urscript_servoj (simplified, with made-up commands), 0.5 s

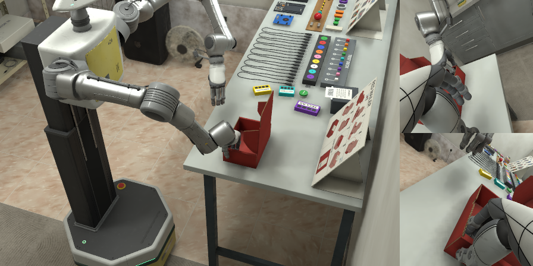R joints 96 25 -135 89 40 13 50, 596 41 867, 0 0 -100, 1 100 0, 4, tips 16 36 134, 25 56 135, 6 56 136, -11 57 131. L joints 68 85 -97 116 -71 24 140, 463 252 958, -1 1 -100, -43 91 1, 49, tips 13 -18 134, 25 -83 135, 6 -83 135, -12 -84 132. Torso joints 789. Base. Camera 1053 -1287 2240, -30 68 -67, 93 36 -4
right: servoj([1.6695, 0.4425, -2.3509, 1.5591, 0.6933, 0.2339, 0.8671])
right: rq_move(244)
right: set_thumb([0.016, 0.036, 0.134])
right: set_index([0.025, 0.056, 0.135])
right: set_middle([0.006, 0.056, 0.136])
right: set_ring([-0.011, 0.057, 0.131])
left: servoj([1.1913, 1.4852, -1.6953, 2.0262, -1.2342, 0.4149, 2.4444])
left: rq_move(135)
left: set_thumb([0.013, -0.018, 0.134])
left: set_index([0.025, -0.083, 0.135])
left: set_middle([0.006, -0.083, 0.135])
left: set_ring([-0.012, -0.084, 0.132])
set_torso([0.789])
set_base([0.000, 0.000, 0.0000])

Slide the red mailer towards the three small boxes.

right: servoj([1.6686, 0.4456, -2.3494, 1.5615, 0.6923, 0.2325, 0.8654])
right: rq_move(255)
right: set_thumb([0.015, 0.055, 0.127])
right: set_index([0.023, 0.048, 0.132])
right: set_middle([0.006, 0.047, 0.130])
right: set_ring([-0.011, 0.056, 0.130])
left: servoj([1.1944, 1.4843, -1.6970, 2.0278, -1.2389, 0.4145, 2.4508])
left: rq_move(136)
left: set_thumb([0.014, -0.018, 0.134])
set_base([0.011, 0.141, -0.1609])
